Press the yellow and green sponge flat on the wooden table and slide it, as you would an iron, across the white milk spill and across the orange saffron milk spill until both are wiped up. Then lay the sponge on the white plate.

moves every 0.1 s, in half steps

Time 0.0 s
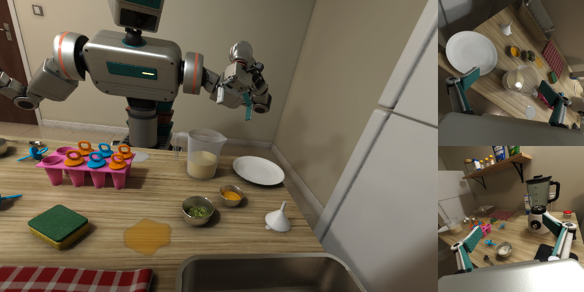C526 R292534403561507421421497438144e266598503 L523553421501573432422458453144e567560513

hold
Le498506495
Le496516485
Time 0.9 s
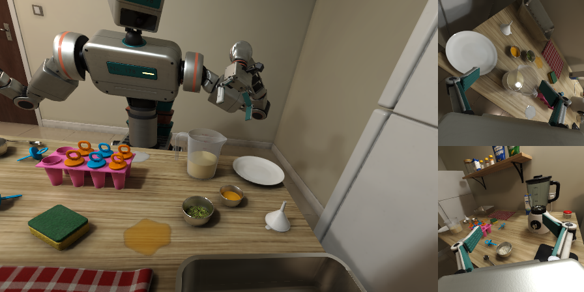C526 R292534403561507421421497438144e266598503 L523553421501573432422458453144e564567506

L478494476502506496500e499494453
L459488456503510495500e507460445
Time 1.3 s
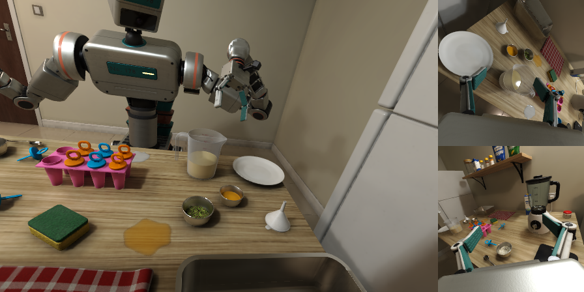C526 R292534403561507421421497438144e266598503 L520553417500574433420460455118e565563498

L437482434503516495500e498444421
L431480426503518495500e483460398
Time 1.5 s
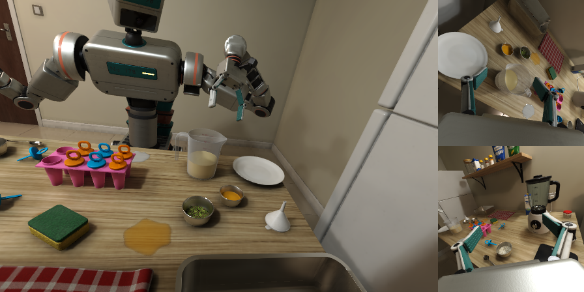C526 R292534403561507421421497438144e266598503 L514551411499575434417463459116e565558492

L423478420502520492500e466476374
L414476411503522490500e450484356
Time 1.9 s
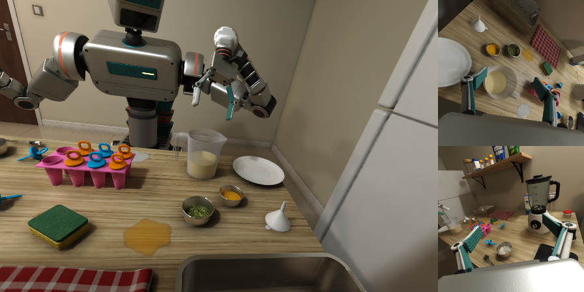C526 R292535403561507421421497438144e266598503 L501548398495577436411467467116e559554471

L396468394503528488500e409480353
L392470392503528488500
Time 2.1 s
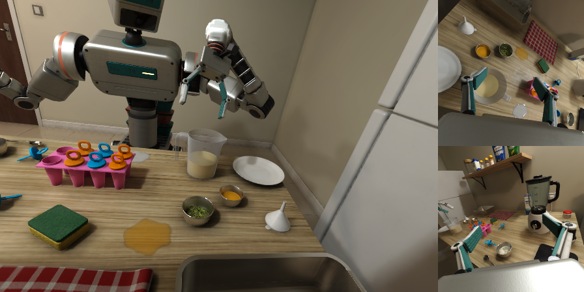C526 R292534403561507421421497438144e266598503 L493545390493578438408471473116e552552459

L393472390503528488500e402470381
L393472390503528488500e397468392
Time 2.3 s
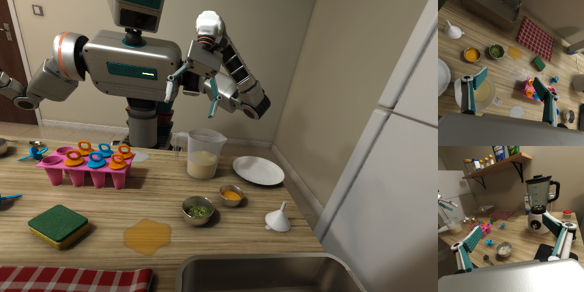C526 R292535403561507421421497438144e266598503 L485543381491580440405474480116e544550449

L393476390503528488500e388474401
L393484390503528488500e376486404
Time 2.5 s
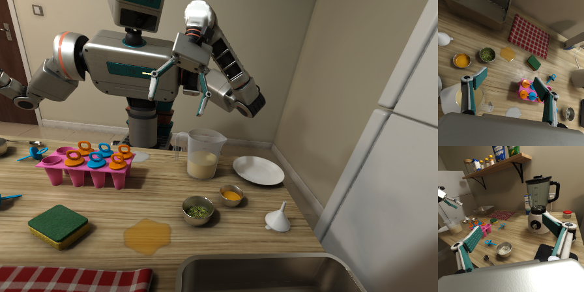C526 R292534404561507421421497438144e266598503 L477541372490581442403478487116e536547441

L392492389503526488500e373490414
L392502389503526488500e374490425
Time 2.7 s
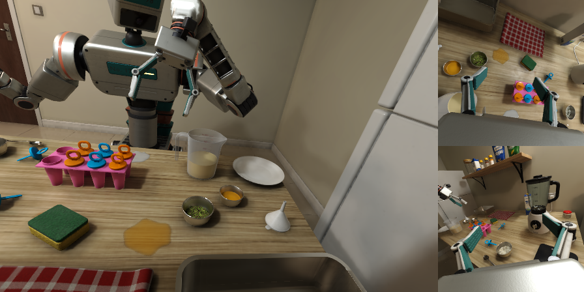C526 R292534403561507421421497438144e266598503 L471540366488582444402481492116e526545433

L393510390503526488500
L395526391503528488500
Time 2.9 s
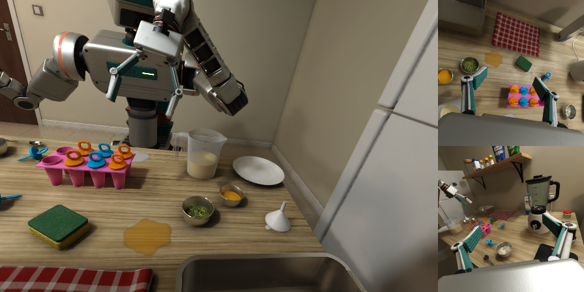C526 R292534403561507421421497438144e266598503 L460540355487584447401485500116e516544428

L399544393503528488500
L405564398503528490500
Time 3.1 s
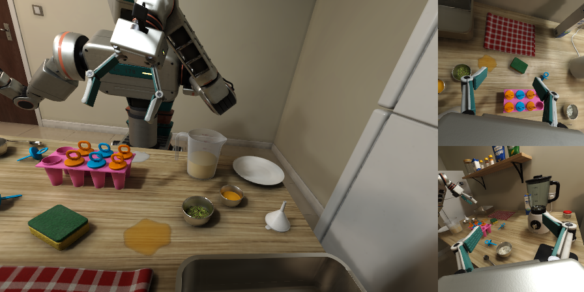C526 R292534403561507421421497438144e266598503 L452542347486585449401488508116e505544423

L412584406503526490500
L419600414503526490500
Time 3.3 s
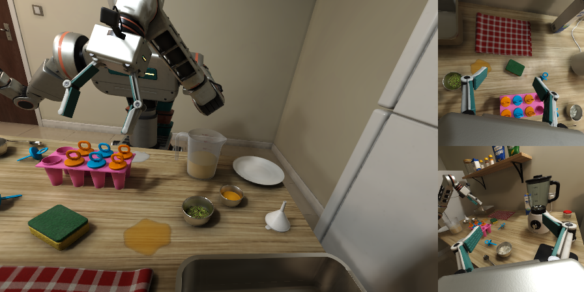C526 R292534403561507421421497438144e266598503 L445548339485586452402491515116e495545421

L427614422503526488500
L437622434503526488500
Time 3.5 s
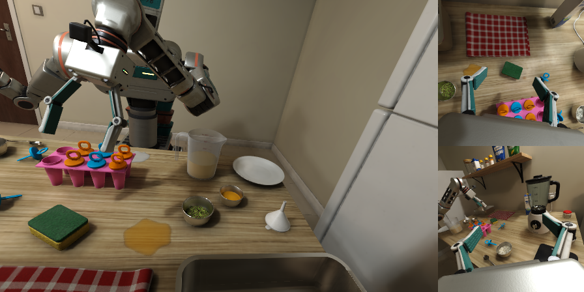C526 R292534403561507421421497438144e266598503 L440553334484587454402493520116e487546420

L451624445503524490500
L466618461502522492500
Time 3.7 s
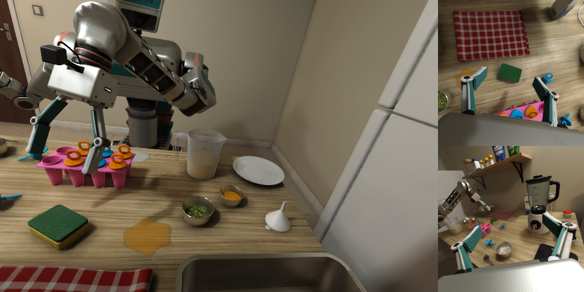C526 R292534403561507421421497438144e266598503 L434565328484589457404497528116e482548420

L481606475501518494500
L491584487501514494500
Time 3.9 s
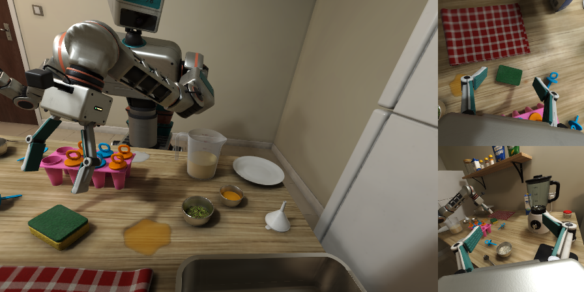C526 R292534403561507421421497438144e266598503 L432573325484590458406499534116e479550420

L496554494
hold
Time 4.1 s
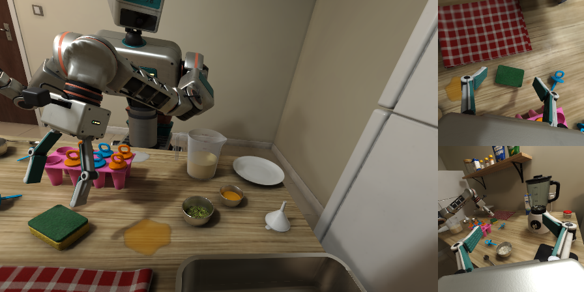C526 R292534403561507421421497438144e266598503 L431579325484590459407500537116e479552420

L498510499500502500500
hold
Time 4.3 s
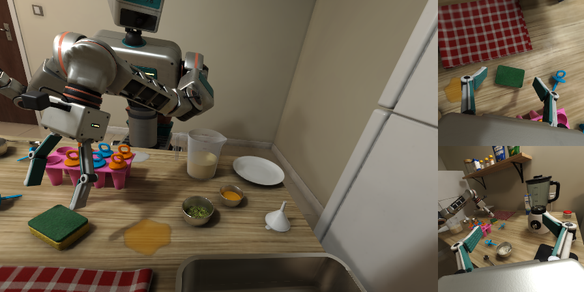C526 R292534403561507421421497438144e266598503 L431580325484590459407501537116e479553420

L500504500
hold
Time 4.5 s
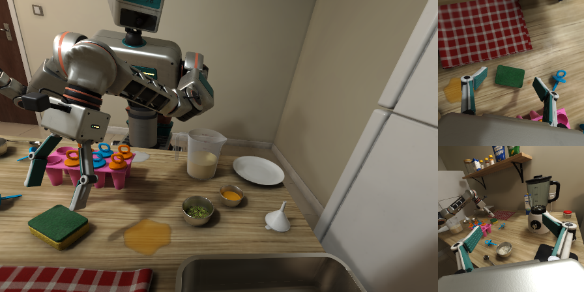C526 R292534403561507421421497438144e266598503 L431580325484590459407500537116e479553420

Le507496499
Le519484498
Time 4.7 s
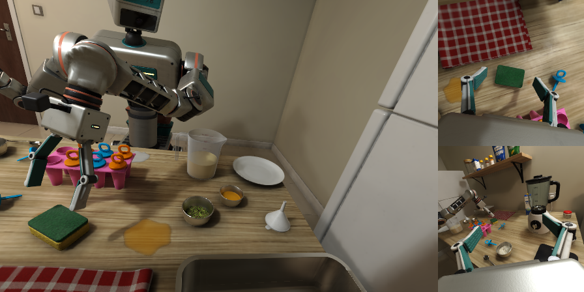C526 R292534403561507421421497438144e266598503 L431580325484590459407500537116e479553420

Le530472497
Le535462497
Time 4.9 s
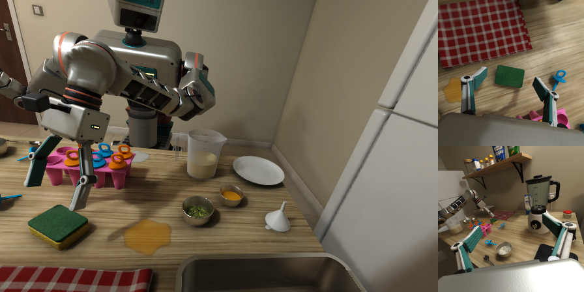C526 R292534403561507421421497438144e266598503 L431581325484590459407500537116e481551420

Le535456497
Le532452498
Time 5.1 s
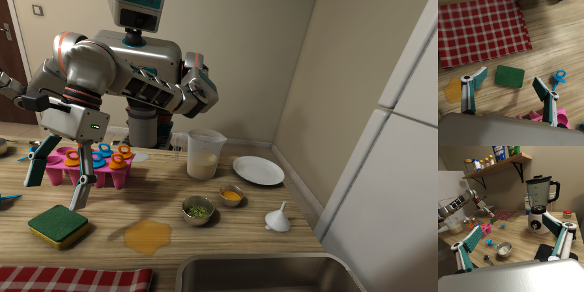C526 R292534403561507421421497438144e266598503 L431580325484590459407501537116e483548420

Le530450499
Le527450500
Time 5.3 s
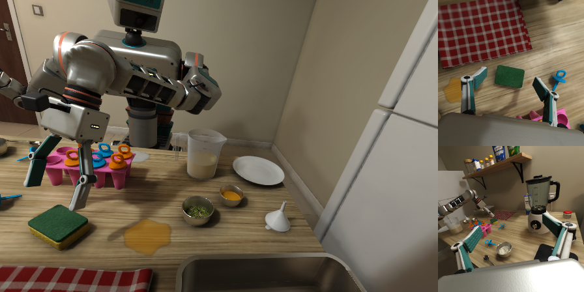C526 R292534403561507421421497438144e266598503 L431580325484590459407501537116e486544420

Le523448502
Le519448502
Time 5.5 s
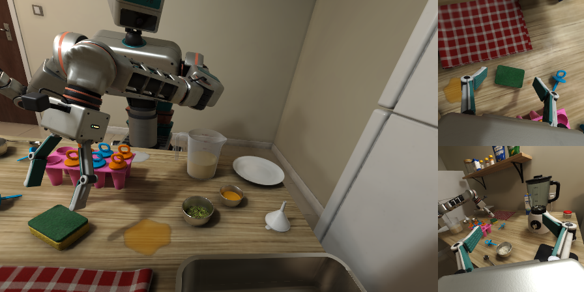C526 R292534403561507421421497438144e266598503 L431581325484590459407501537116e488540419

Le516448503
hold
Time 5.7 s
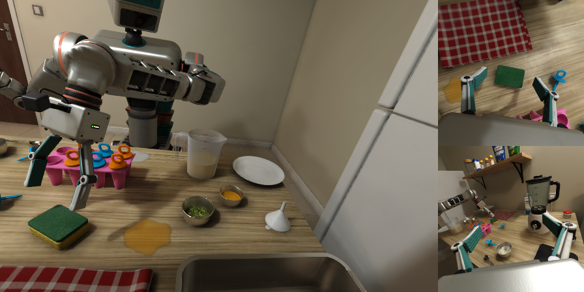C526 R292534403561507421421497438144e266598503 L431580325484590459407501537116e489536420

L503500499e505472503
hold
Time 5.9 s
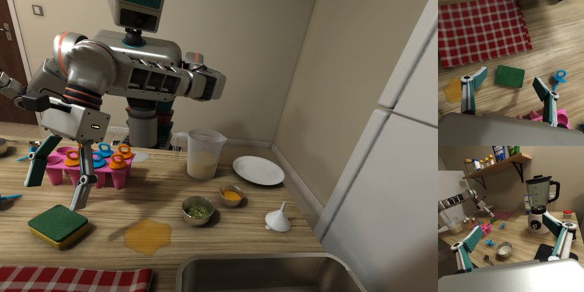C526 R292535403561507421421497438144e266598503 L431581325484590459407501537116e490534420

hold
L500498500
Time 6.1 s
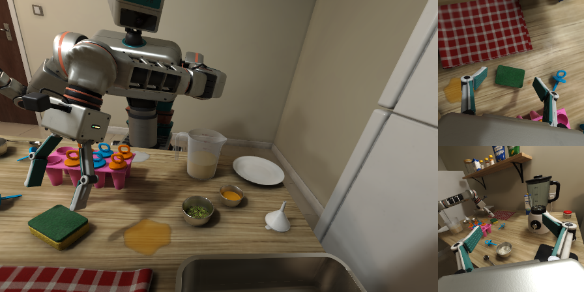C526 R292534403561507421421497438144e266598503 L431580325484590459407500537116e490532420

hold
hold
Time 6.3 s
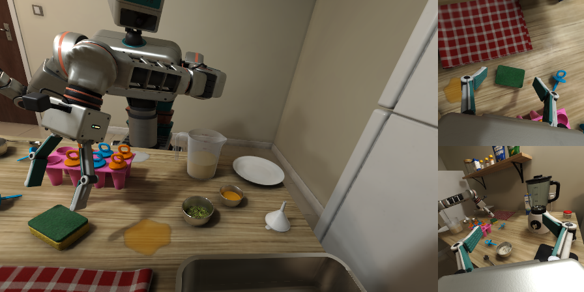C526 R292535403561507421421497438144e266598503 L431581325484590460407500537116e490532420

L500502500
L498518499502500501500
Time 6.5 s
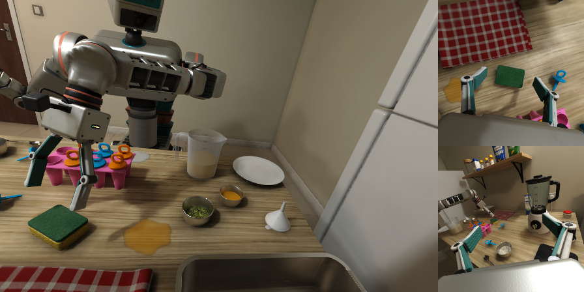C526 R292534403561507421421497438144e266598503 L431580325484590459407500537116e490532420

L497540501503498499500
L496562500504498500500
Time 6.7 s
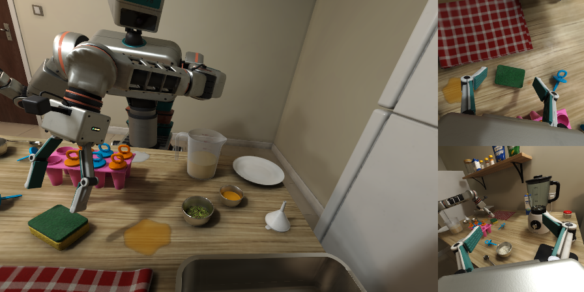C526 R292534403561507421421497438144e266598503 L431583325484590460407500537116e489533420

L496574500505498498500
L496574498
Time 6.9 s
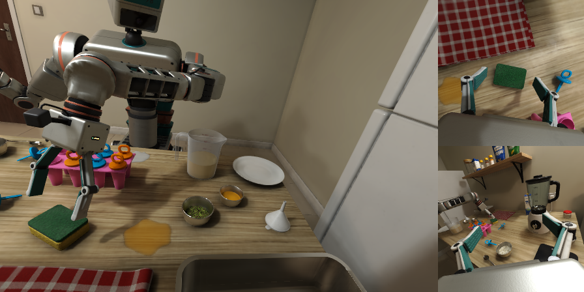C526 R292534403561507421421497438144e266598503 L431588325484591461407500537116e488536420

L497568501
L497558501
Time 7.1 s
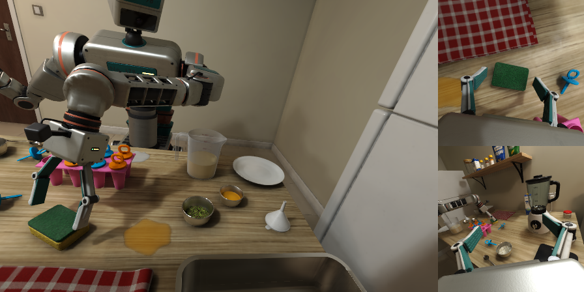C526 R292534403561507421421497438144e266598503 L431594325485591462407500537116e487539419

L500544500
L500530500
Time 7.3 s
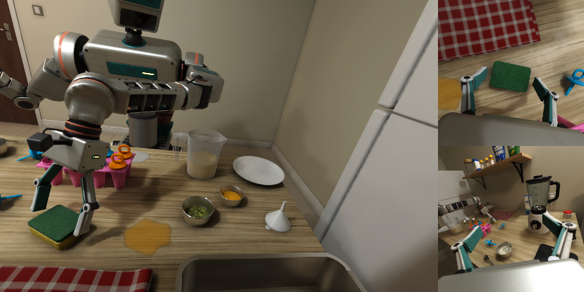C526 R292534403561507421421497438144e266598503 L430598325485591462407500537116e487541420

hold
hold
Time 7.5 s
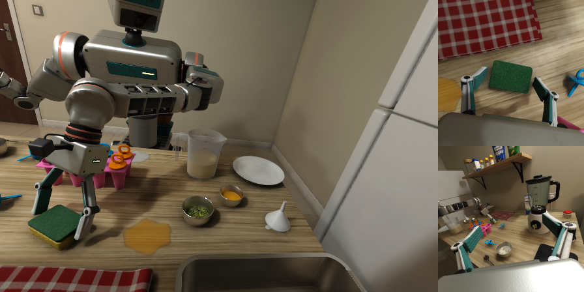C526 R292534403561507421421497438144e266598503 L430600325485591462407500536116e487542420

hold
L500502500500500500461
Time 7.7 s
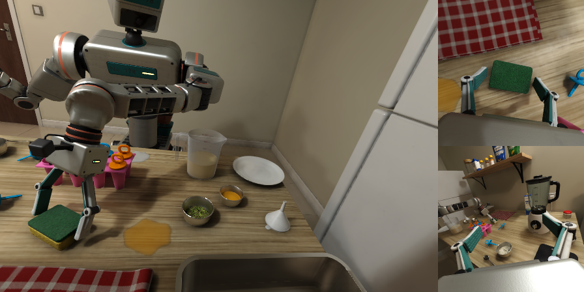C526 R292534403561507421421497438144e266598503 L430600325485591462407500537116e487542420

hold
hold
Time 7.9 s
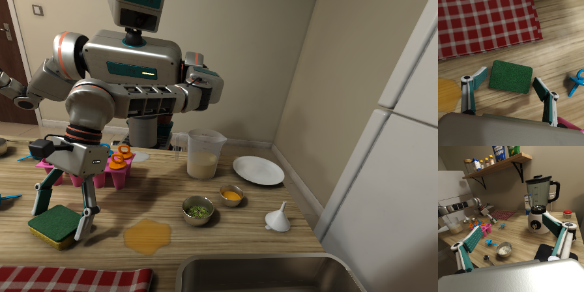C526 R292534403561507421421497438144e266598503 L430600325485591462407500537115e487543420

hold
hold
